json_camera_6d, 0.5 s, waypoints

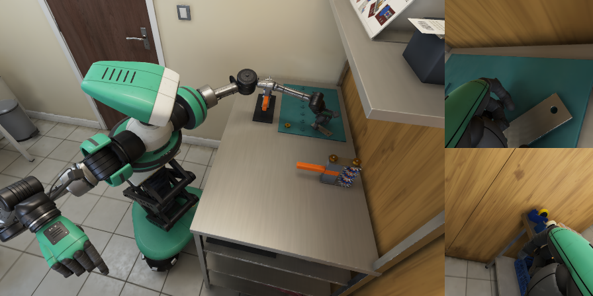R -290 263 534, 26 80 55, 74 20 -64, 39, tips 15 10 125, 16 84 126, 7 44 74, -10 40 66, -21 39 59. L 519 -109 1214, 0 72 70, -81 41 -42, 31, tips 15 -15 107, 16 -79 107, 6 -43 74, -10 -40 66, -21 -39 59. Base. Camera 815, -1 -70 -71
{"right": {"position": [-0.290, 0.263, 0.534], "rotation": [0.620, -0.570, 0.539, 0.741, 0.200, -0.640], "gripper": 0.039, "thumb": [0.015, 0.010, 0.125], "index": [0.016, 0.084, 0.126], "middle": [0.007, 0.044, 0.074], "ring": [-0.010, 0.040, 0.066], "little": [-0.021, 0.039, 0.059]}, "left": {"position": [0.519, -0.109, 1.214], "rotation": [0.586, 0.562, -0.583, -0.810, 0.410, -0.419], "gripper": 0.031, "thumb": [0.015, -0.015, 0.107], "index": [0.016, -0.079, 0.107], "middle": [0.006, -0.043, 0.074], "ring": [-0.010, -0.040, 0.066], "little": [-0.021, -0.039, 0.059]}, "base": [0.000, 0.000, 0.000]}

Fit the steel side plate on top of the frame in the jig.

{"right": {"position": [-0.290, 0.263, 0.534], "rotation": [0.620, -0.571, 0.539, 0.741, 0.200, -0.641], "gripper": 0.040, "thumb": [0.015, 0.010, 0.125], "index": [0.016, 0.084, 0.126], "middle": [0.007, 0.044, 0.074], "ring": [-0.010, 0.040, 0.066], "little": [-0.021, 0.039, 0.059]}, "left": {"position": [0.525, -0.093, 1.221], "rotation": [0.590, 0.559, -0.583, -0.807, 0.414, -0.421], "gripper": 0.030, "thumb": [0.016, -0.017, 0.107], "index": [0.016, -0.077, 0.107], "middle": [0.007, -0.044, 0.073], "ring": [-0.010, -0.040, 0.066], "little": [-0.022, -0.039, 0.059]}, "base": [0.000, 0.000, 0.000]}
